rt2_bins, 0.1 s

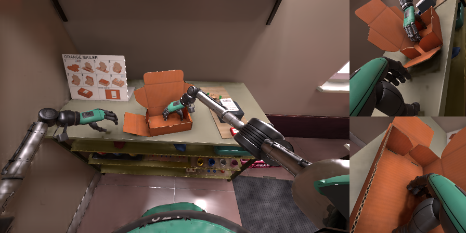R 580 -64 16, 2 1 -100, 18 98 1, 83, tips 15 -3 125, 21 97 125, 4 94 125, -12 96 122, -27 94 107. L 514 273 77, 20 -22 -95, -43 85 -29, 49, tips 15 -15 124, 21 -79 125, 4 -79 125, -12 -80 122, -27 -82 109. Base. Head -7 44. Camera 103 -10 549, 68 -9 -73, -12 -99 1

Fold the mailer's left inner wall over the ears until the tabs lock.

0 128 128 128 128 128 128 27 128 128 128 128 128 128 128 128 128 128 128 128 128 128 128 128 128 128 128 128 128 124 128 128 128 128 128 128 128 128 128 128 128 128 128 128 128 128 128 128 128 128
